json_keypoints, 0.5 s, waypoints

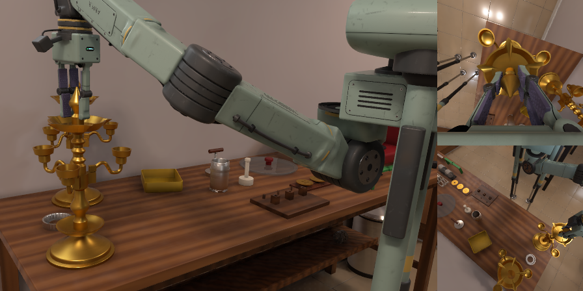R 709 251 321, 0 0 -100, 100 -6 0, 29. Base. Camera 43 813 467, 49 -84 -24, -85 -52 6
{"arm": {"points": [709.0, 250.9, 441.2, 684.4, 252.6, 321.2, 733.2, 249.5, 321.1]}, "base": [0.0, 0.0, 0.000]}

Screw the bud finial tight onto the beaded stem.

{"arm": {"points": [708.6, 251.0, 441.3, 701.4, 268.4, 321.4, 716.1, 234.1, 321.3]}}
